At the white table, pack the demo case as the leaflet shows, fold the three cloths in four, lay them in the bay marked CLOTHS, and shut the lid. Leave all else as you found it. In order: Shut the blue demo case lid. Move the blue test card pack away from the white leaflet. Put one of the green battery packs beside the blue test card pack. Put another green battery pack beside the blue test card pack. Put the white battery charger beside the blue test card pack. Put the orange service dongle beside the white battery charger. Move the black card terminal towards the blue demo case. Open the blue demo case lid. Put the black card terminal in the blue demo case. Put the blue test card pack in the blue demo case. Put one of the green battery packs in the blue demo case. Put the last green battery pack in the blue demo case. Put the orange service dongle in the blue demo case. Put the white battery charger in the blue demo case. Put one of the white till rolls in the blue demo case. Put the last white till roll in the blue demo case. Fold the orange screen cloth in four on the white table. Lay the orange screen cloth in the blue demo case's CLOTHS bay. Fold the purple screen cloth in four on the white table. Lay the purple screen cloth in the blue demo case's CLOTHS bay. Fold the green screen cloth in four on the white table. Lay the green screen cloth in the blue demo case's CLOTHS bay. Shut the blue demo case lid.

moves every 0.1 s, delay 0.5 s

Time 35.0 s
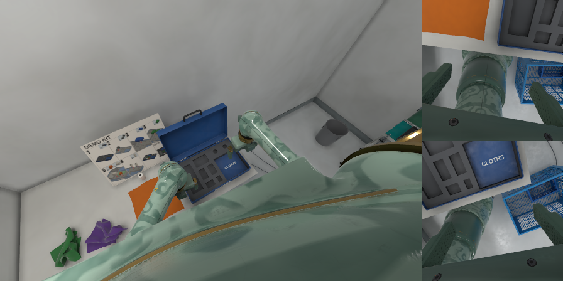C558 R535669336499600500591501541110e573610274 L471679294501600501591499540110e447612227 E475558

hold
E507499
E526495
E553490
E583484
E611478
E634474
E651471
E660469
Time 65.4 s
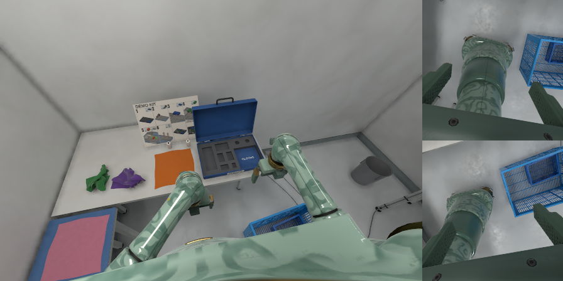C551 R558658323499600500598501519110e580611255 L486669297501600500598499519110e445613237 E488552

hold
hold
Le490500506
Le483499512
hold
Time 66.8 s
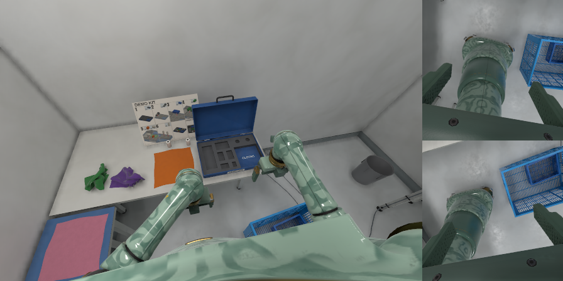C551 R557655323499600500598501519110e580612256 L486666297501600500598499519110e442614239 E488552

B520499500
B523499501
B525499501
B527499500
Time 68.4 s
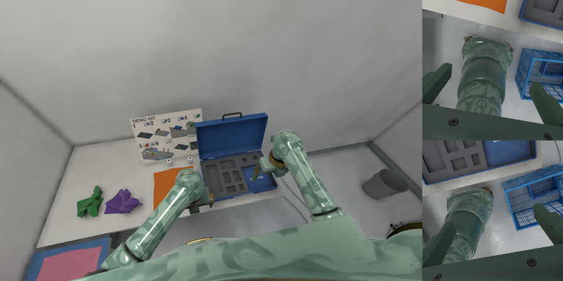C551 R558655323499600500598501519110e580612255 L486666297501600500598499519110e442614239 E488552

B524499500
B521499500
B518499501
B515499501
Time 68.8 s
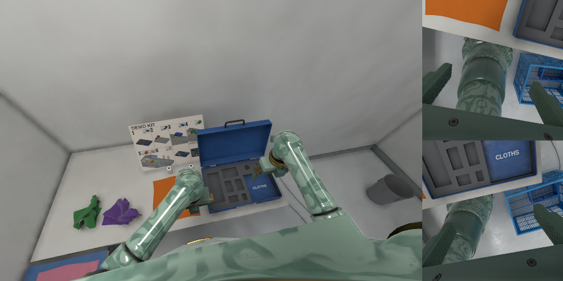C551 R557655323499600500598501519110e580612255 L486666297501600500598499519110e442614239 E488552

B512499500
B510500500
B506500500
hold
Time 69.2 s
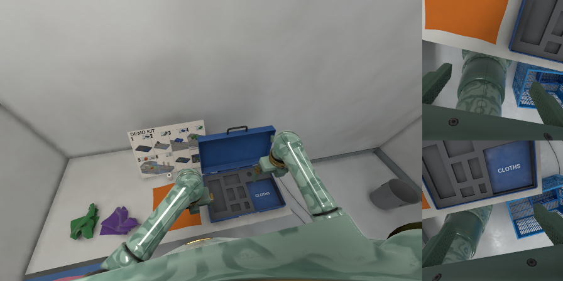C551 R557655323499600499598501519110e580612255 L486666297501600500598499519110e442614239 E488552

hold
hold
hold
hold
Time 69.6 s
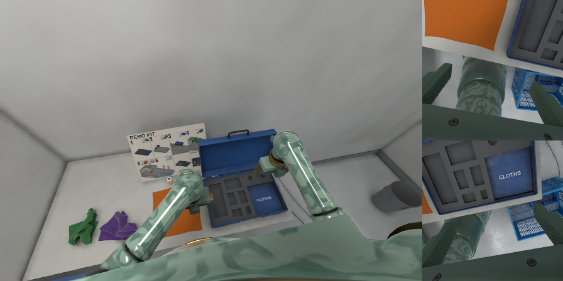C551 R557655323499600500598501519110e580612255 L486666297501600500598499519110e442614239 E488552

hold
hold
hold
R499497502501498500500
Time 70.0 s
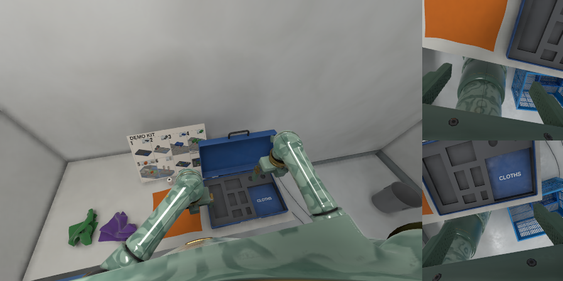C551 R557655323499600500598501519110e580612256 L486666297501600500598499519110e442614239 E488552

R498495506502495499500
R497492512503491499500
R496488516504488499500
R496486518504486498500
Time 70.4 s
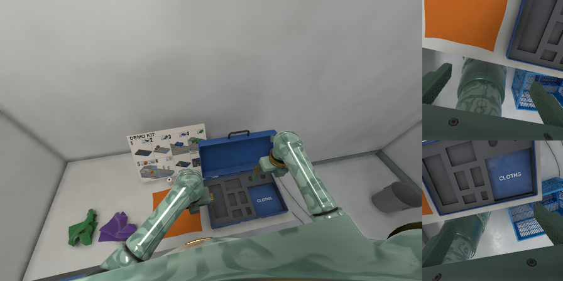C551 R557655323499600500598501519110e580612255 L486666297501600500598499519110e442614239 E488552

R495485519505485498500
R495485520505485498500
R494484520505485498500
R495484520506485499500
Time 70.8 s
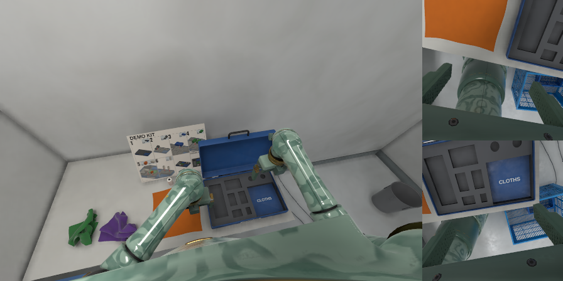C551 R557653326500600503596499527110e580611258 L486666297501600500598499519110e442614239 E488552

R495485519506485499500
R495485519505485498500
R494485520505485498500
R494485520505485498500
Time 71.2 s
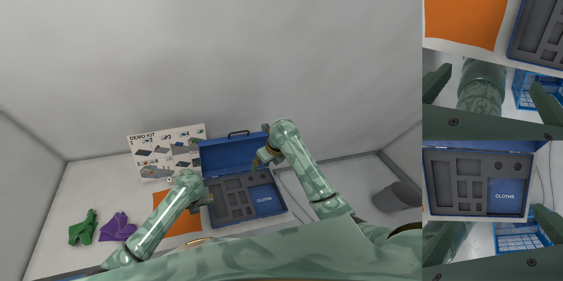C551 R555647335502600510588494547110e582609265 L486666297501600500598499519110e442614239 E488552

R494485519505485498500
R494484519506485499500
R494484519506485499500
R494485520505485498500
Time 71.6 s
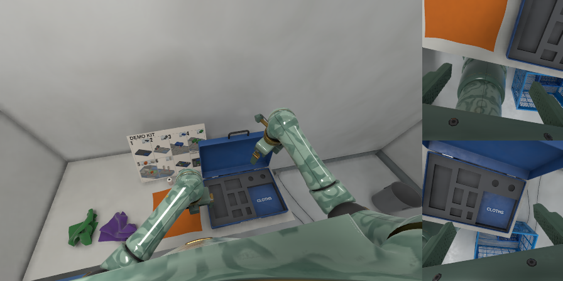C551 R552640344501598518574487566110e583606272 L486666297501600500598499519110e442614239 E488552

R494486522505485498500
R492489525505486498500
R491492530506486497500
R491496536506486496500
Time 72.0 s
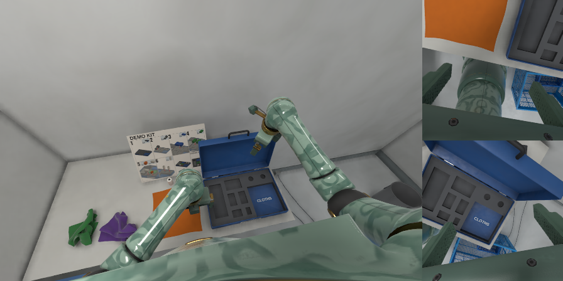C551 R550633353498596526556479580110e585603278 L486666297501600500598499519110e442614239 E488552

R490499540506487496500
R489501543506487495500
R488501543506488495500
R488501542506488495500
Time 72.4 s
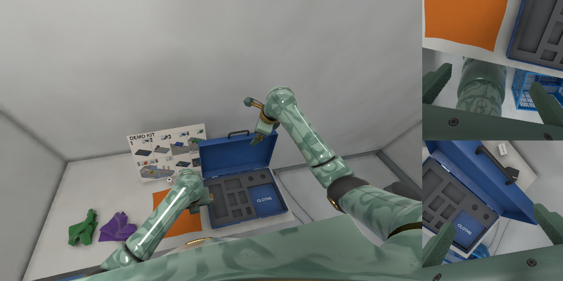C551 R547628363495594533536471589110e584599285 L486666297501600500598499519110e442614239 E488552

R489501542506487495500
R489501541506488496500
R489501537506489497500
R492501527505492497500
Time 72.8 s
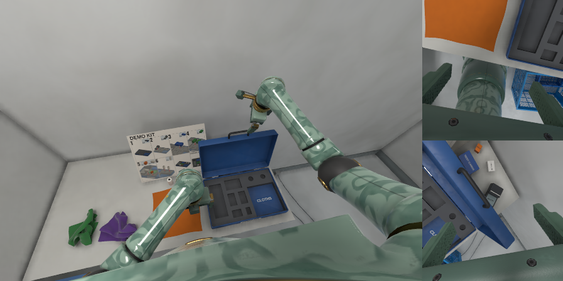C551 R543627381494592539514462591110e579592296 L486666297501600500598499519110e442614239 E488552

R496500516503495498500
R498499507
hold
R500500499501500500500
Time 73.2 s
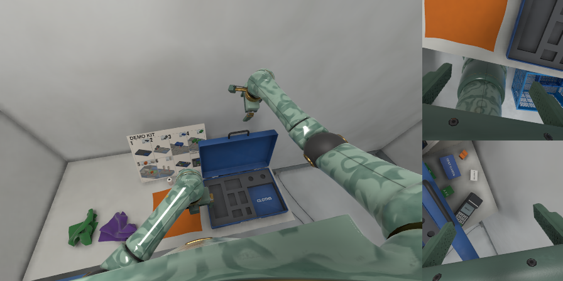C551 R538628400492589545494454589110e569582307 L486666297501600500598499519110e442614239 E488552

hold
hold
R500503495499500500493
R500507489497500499474
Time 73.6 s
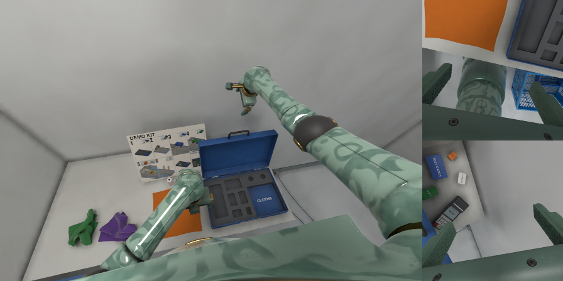C551 R536628408491587549484451586110e563575312 L486666297501600500598499519110e442614239 E488552

R501513479494500499500
R501519471492500499478
R500523466491500498500
R501524464490500498481
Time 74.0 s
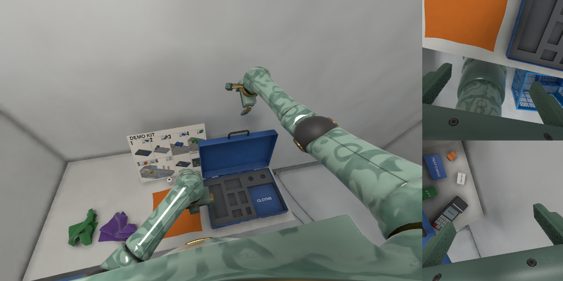C551 R536628408491586549484450585110e563576312 L486666297501600500598499519110e442614239 E488552

R501523465490500498500
R500521468491500498493
R500516476494500499500
R500509485496500499500
